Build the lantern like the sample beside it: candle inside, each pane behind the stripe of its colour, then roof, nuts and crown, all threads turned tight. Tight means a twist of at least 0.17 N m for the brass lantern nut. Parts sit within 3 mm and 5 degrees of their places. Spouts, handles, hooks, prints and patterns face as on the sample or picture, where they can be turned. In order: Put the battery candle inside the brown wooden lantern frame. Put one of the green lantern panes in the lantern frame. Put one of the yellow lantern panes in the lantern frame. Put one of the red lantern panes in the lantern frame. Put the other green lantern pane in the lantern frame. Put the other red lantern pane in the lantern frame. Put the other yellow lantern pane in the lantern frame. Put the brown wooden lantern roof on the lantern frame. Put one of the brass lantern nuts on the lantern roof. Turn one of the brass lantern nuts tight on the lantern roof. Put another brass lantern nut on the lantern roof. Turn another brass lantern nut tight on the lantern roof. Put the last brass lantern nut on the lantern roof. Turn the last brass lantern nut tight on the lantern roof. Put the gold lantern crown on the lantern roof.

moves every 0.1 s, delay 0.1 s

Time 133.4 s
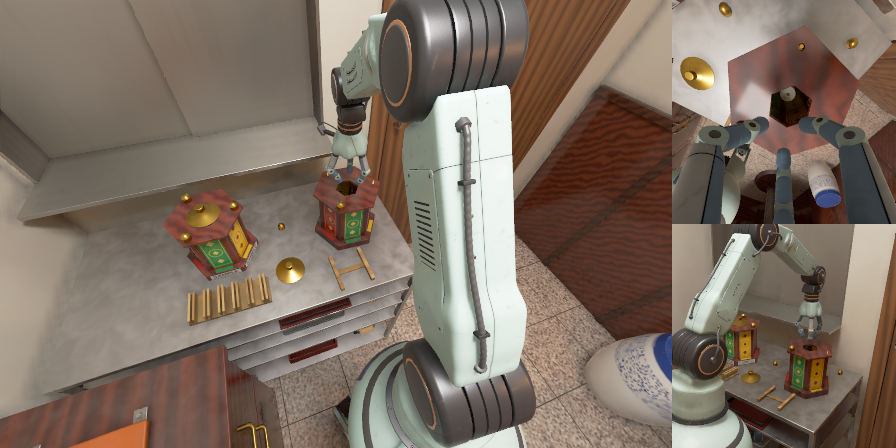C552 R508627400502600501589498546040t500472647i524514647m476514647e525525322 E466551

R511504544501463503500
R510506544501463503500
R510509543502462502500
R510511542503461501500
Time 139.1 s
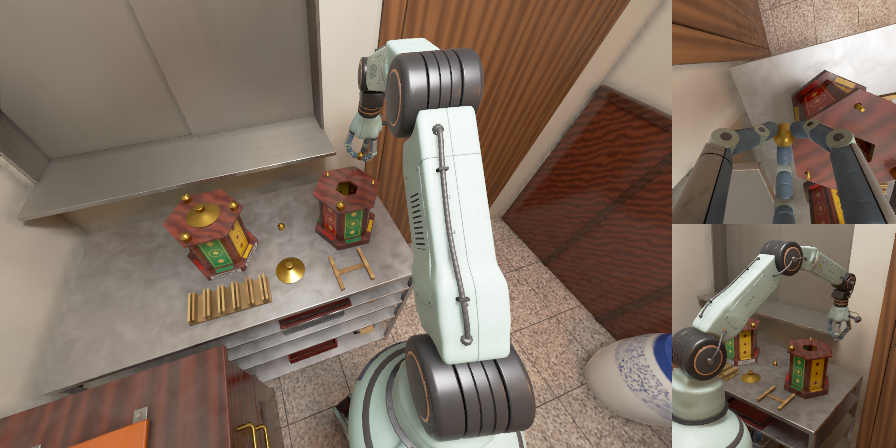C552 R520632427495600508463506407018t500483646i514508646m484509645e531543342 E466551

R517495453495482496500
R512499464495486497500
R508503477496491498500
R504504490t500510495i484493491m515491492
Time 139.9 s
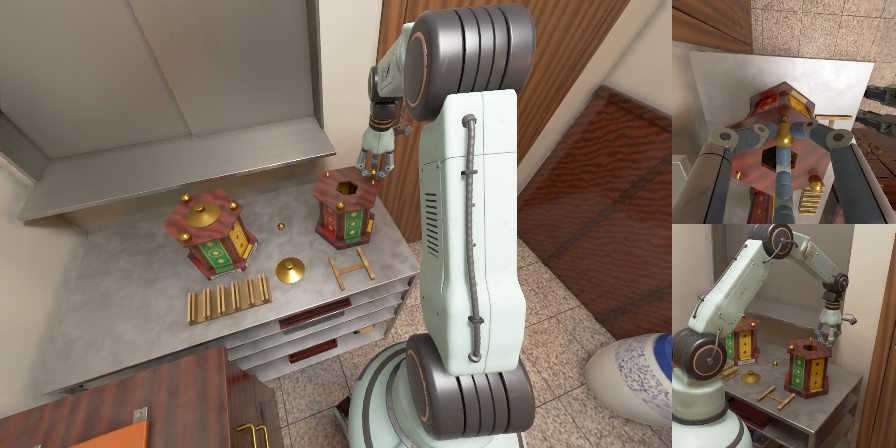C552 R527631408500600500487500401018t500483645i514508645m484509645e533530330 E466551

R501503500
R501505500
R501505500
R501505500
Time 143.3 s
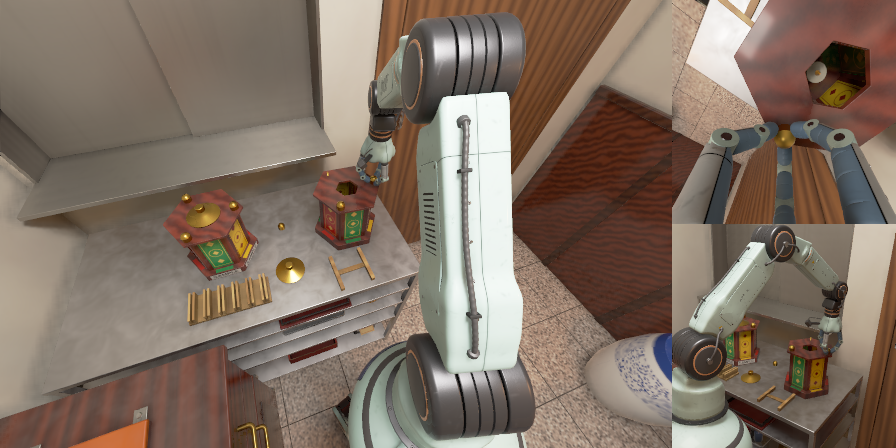C552 R528638408500600500464500593018t500484645i515508645m485510645e533532332 E466551

R500501499500555500500
R500501499500555500500
R501501499500555500500
R501501499500555500500
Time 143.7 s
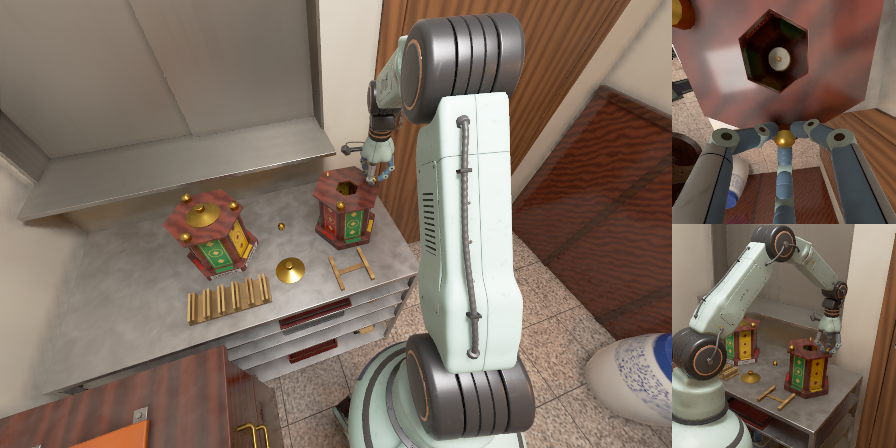C552 R528638408500600500544500590018t500484645i515508646m485510645e533532332 E466551

R500501499500556500500i482495491m513490493
R500501499500556500500
R500501499500555500500
R501501499500555500500
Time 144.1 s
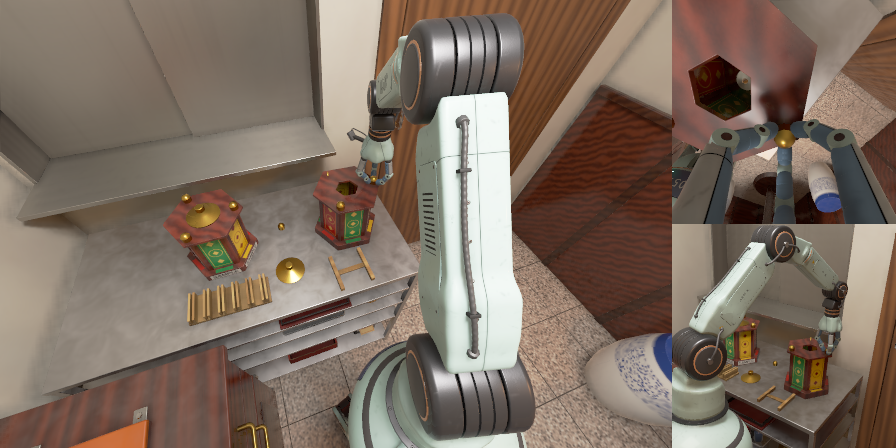C552 R527638408500600500596500527018t500484645i515509646m485510645e533532332 E466551

R501501499500555500500
R500501499500556500500
R500501499500556500500
R500501499500555500500
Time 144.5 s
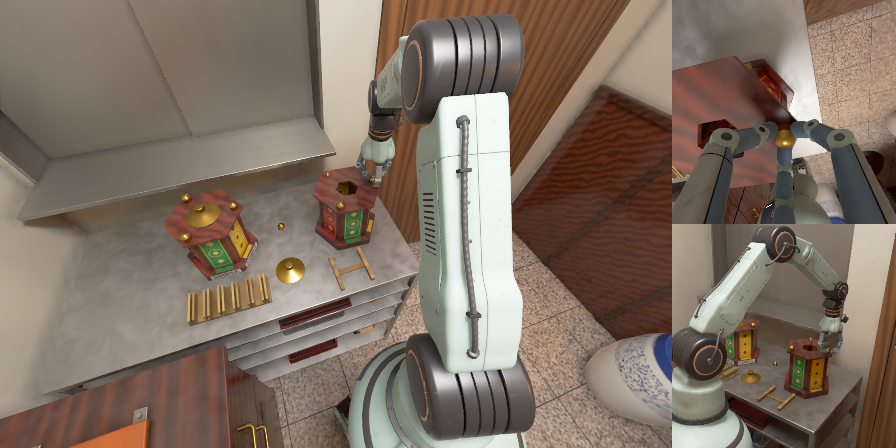C552 R528638408500600500585500447018t500484645i515509646m485510645e533532332 E466551

R500501499499550500500t500504499i490497496m507495497
R500501499499539500500t500501500i500500501m501500500
R500500499500518499500t500498500i502501500m498501500
R499499500500492499500t500496500i503503500m496502500
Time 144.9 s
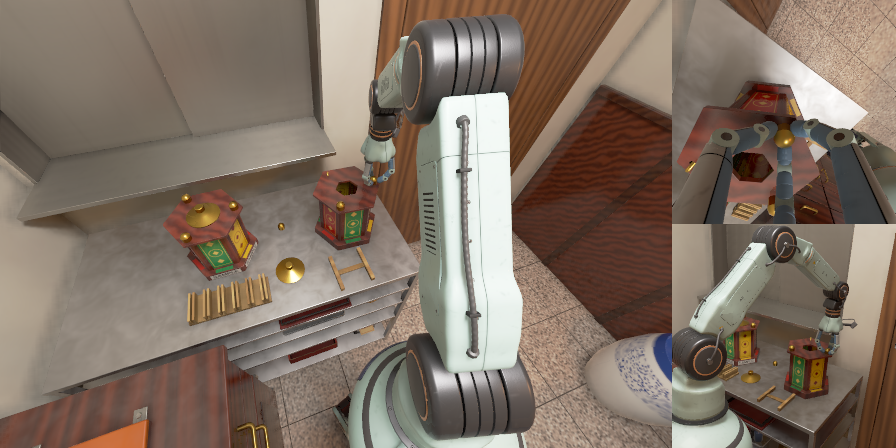C552 R528638408499600500535500406020t500483646i516508646m484510646e533532333 E466551

R499499500500468500500t500491499i507505499m492504500
R500499500500452500500t500491500i508505500m494503501
R501499500500443500500i505503501m496502501
R500500500500441500500t500498501
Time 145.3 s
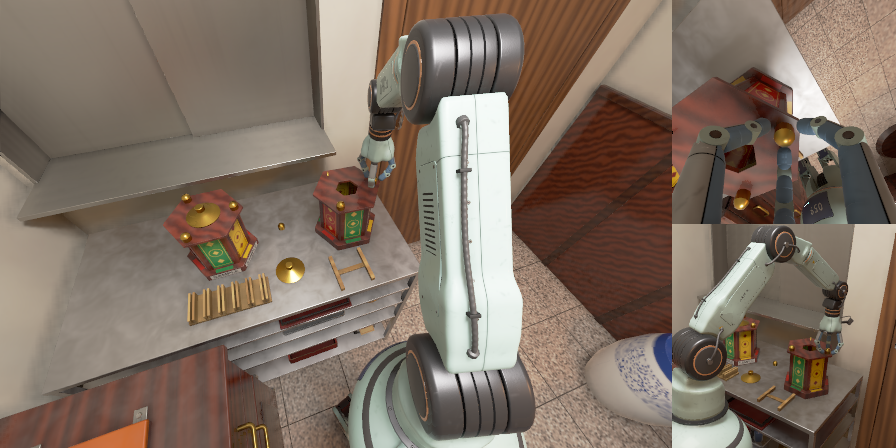C552 R528638408500600500570500429035t500474646i522512646m478513646e533532333 E466551

R500500500500441501500m499500500
R500500500500440501500m499500500
R500500500500441500500
R500500500500442500500
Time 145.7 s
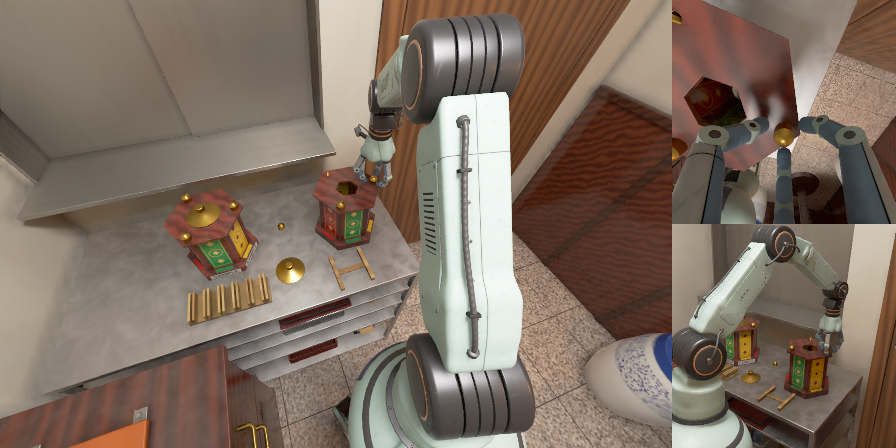C552 R528638408500600500598500521039t500472647i524514647m476514646e533532332 E466551

R500500500500442500500
R501500500500441500500
R500500500500441500500
R500500500500441500500
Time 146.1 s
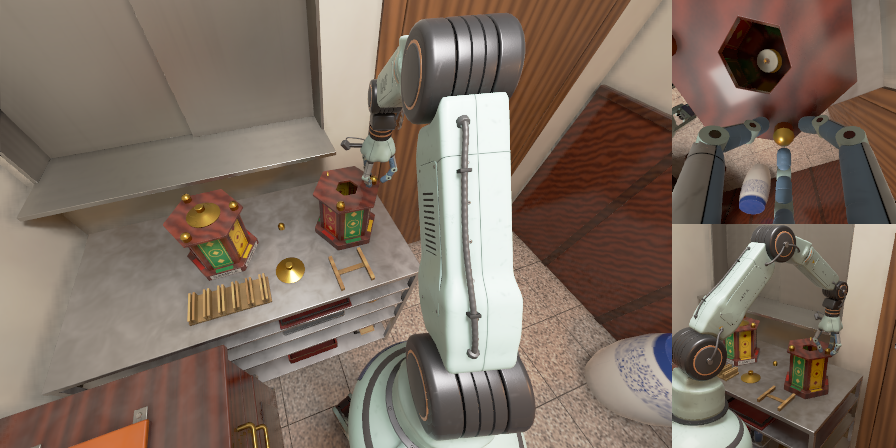C552 R528638408500600500545500589039t500472647i524514647m476514646e533532332 E466551

R500500500499442500500
R500500499499441500500
R500501500500441501500
R500500500500442501500
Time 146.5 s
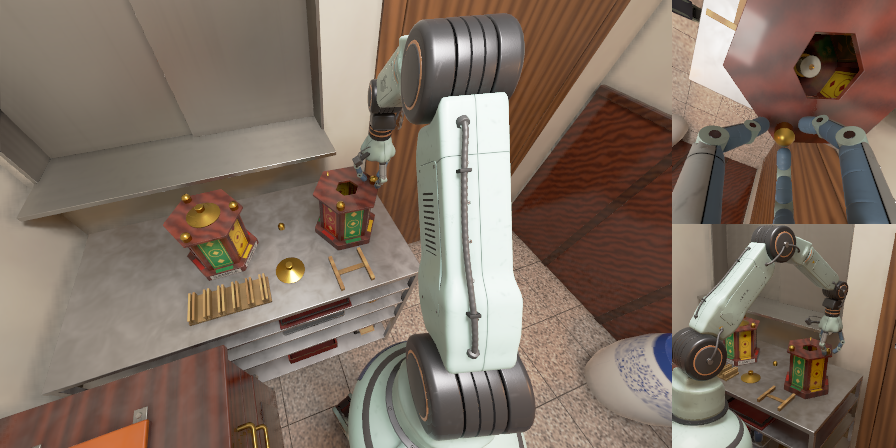C552 R528638408500600500460500592039t500472647i524514647m476514646e533532332 E466551

R500500500500441500500
R500500500500441500500
R500500500500441500500
R500500500500440500500
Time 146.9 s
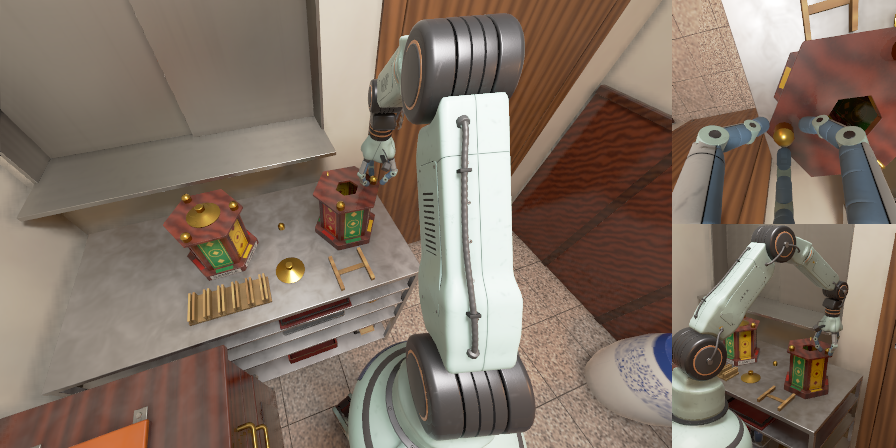C552 R528638408500600500404500527039t500472647i524514647m476514646e533532332 E466551

R500500500500441500500t500503499i496498498m503499499
R500500500500441500500t500506498i492495497m507496498
R500500500500441501500t500502499i498499499m502499499
R500500500500441501500t500505499i494497498m506496498
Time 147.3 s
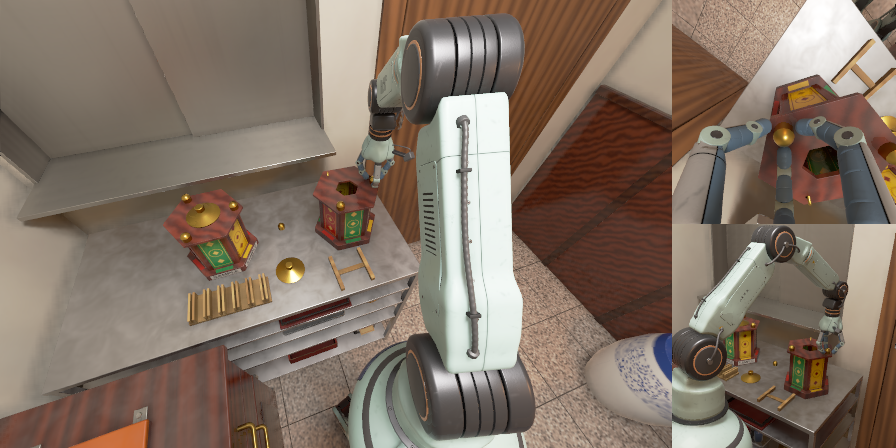C552 R528638408500600500418500442030t500476645i519511645m480512645e533532332 E466551

R500500500500447500500t500507502i499500502m501499502
R500501500500458500500t500504502m501499502
R500502500500473500500t500503501i499499502m501499502
R500501499500487500500t500499499i496498500m504498500
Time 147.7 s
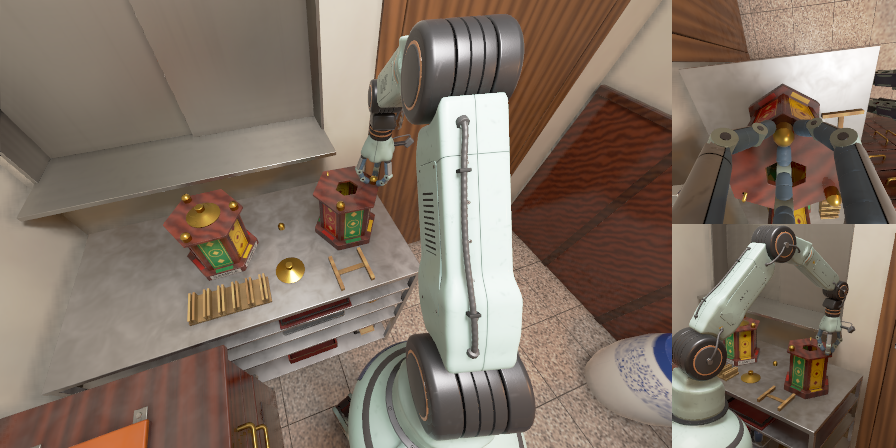C552 R528638408500600499476499403025t500480647i518511647m482511647e533532333 E466551

R500500499t500504498i497498498m503498498
Rt500509496i492495495m508495495
Rt500514495i488493493m512493493
R500500500500508500500t500513494m513493493
R500499500500520500500t500513494i487492493m514493493
